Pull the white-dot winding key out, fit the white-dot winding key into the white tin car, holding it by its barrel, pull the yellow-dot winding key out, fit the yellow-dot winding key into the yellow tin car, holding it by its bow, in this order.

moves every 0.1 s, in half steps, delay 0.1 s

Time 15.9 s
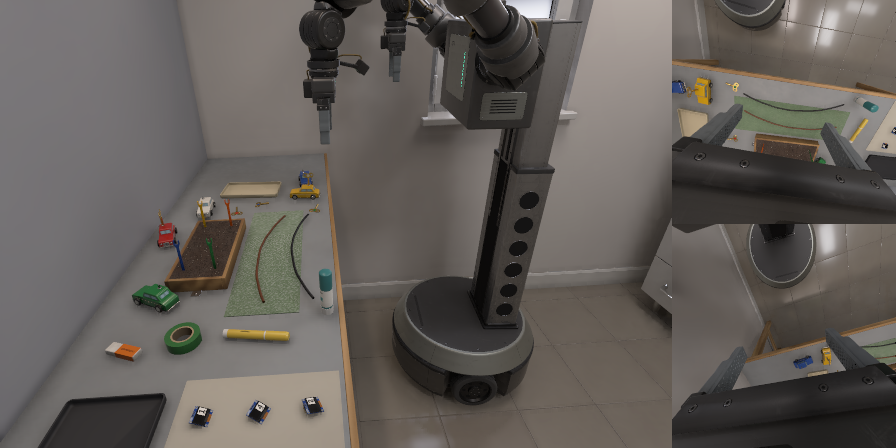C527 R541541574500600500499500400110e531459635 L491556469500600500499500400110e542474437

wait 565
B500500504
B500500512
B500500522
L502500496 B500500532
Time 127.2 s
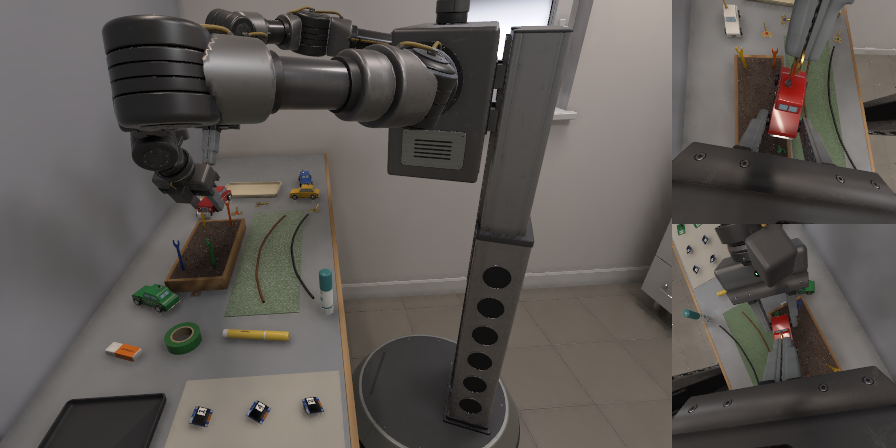C527 R427565449491587451402500518000e480504525 L426585439511582556598500481045e456508353

hold
hold
hold
hold
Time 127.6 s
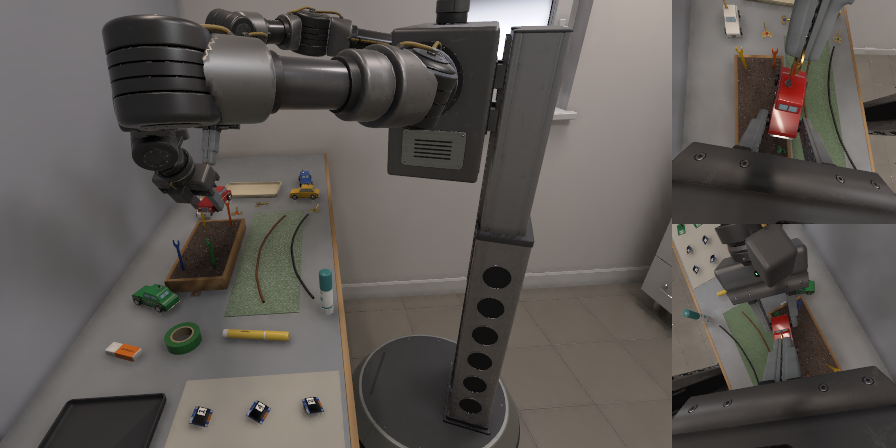C527 R427565449491587451402500518000e480504525 L426585439511582556598500481045e456508353

hold
hold
hold
hold
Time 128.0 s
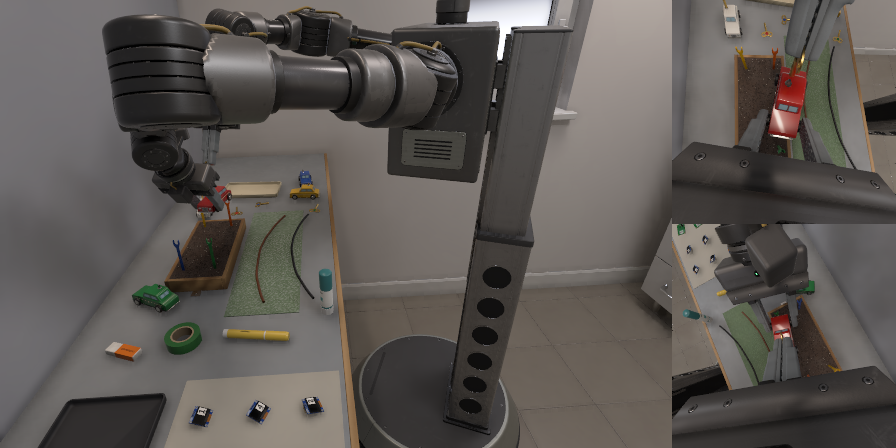C527 R427565449491587451402500518000e480504525 L426585439511582556598500481045e456508353

hold
hold
hold
hold
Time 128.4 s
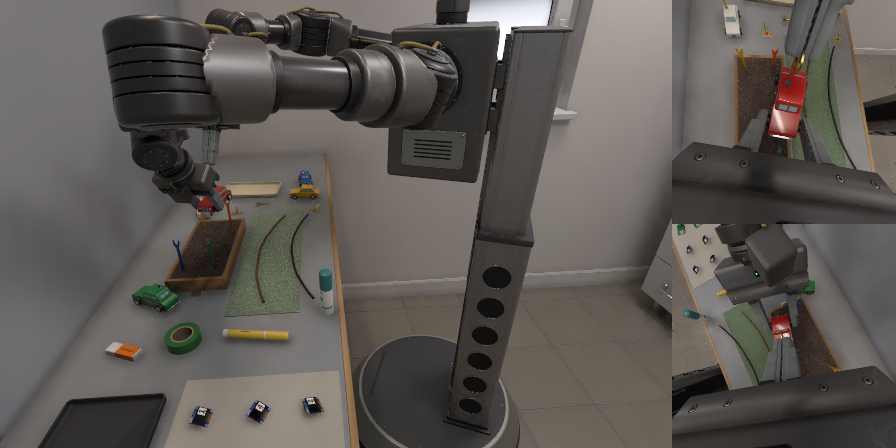C527 R427565449491587451402500518000e480504525 L426585439511582556598500481045e456508353

hold
hold
hold
hold
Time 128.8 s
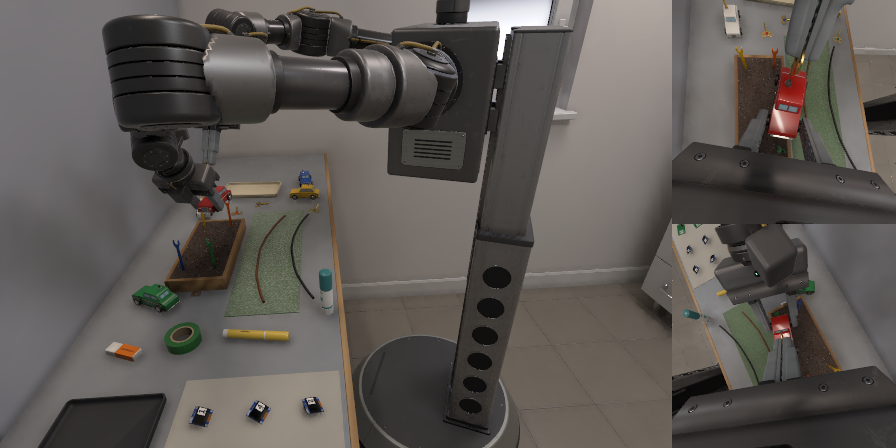C527 R427565449491587451402500518000e480504525 L426585439511582556598500481045e456508353

hold
hold
hold
hold
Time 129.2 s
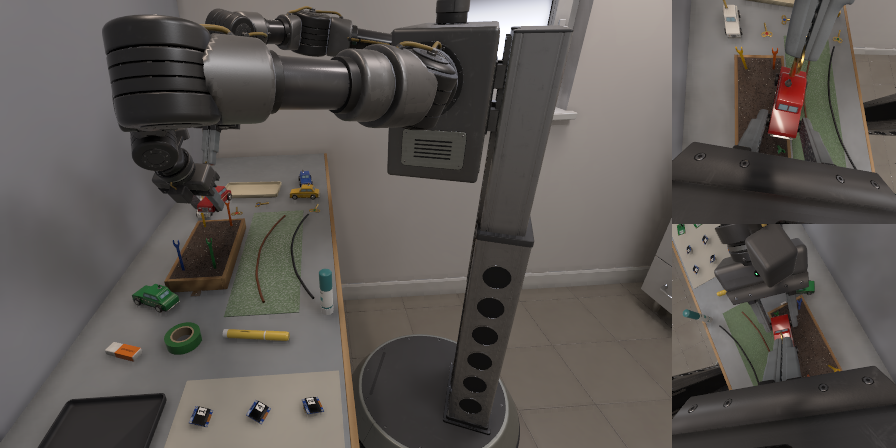C527 R427565449491587451402500518000e480504525 L426585439511582556598500481045e456508353

hold
hold
hold
hold
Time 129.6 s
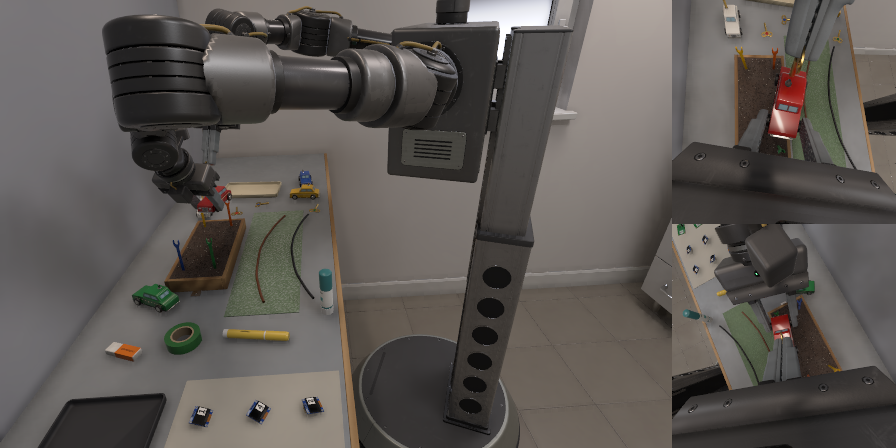C527 R427565449491587451402500518000e480504525 L426585439511582556598500481045e456508353

hold
hold
hold
hold
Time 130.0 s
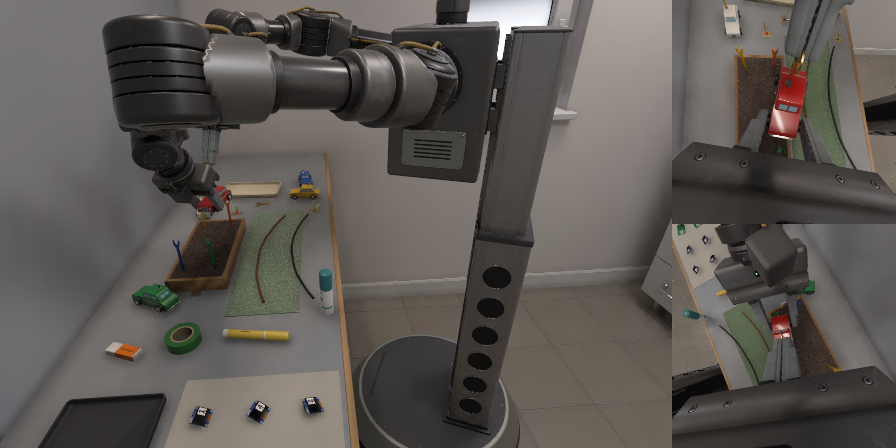C527 R427565449491587451402500518000e480504525 L426585439511582556598500481045e456508353

hold
hold
hold
hold
